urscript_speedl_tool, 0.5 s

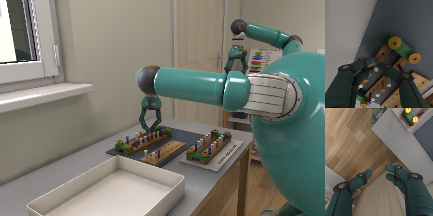R 363 193 1261, 1 100 0, -97 1 -23, 29, tips 0 -24 145, 12 23 147, -12 23 147. L -62 389 1077, -7 100 -4, 98 6 -19, 2, tips 0 5 145, 12 -17 146, -12 -11 147. Base. Camera 445, -1 27 96, 100 2 0

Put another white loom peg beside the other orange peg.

speedl(in_tool([0.000, 0.000, 0.000, 0.00, 0.00, 0.00]), a=5) # right
rq_move(195) # right
set_thumb([0.000, 0.000, 0.000]) # right
set_index([0.000, 0.000, 0.000]) # right
set_middle([0.000, 0.000, 0.000]) # right
speedl(in_tool([0.001, 0.001, 0.008, 0.00, 0.00, 0.00]), a=5) # left
rq_move(255) # left
set_thumb([0.000, 0.000, 0.000]) # left
set_index([0.000, 0.000, 0.000]) # left
set_middle([0.000, 0.000, 0.000]) # left
set_base([0.000, 0.000, 0.000])
